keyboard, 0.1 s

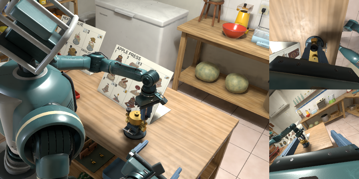R 120 592 544, 52 18 83, 78 28 -55, 110. L 114 816 1004, 0 100 0, -81 0 -58, 24. Base. Camera 949, 4 55 83, 100 -8 0

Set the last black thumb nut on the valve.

L> f1 x24
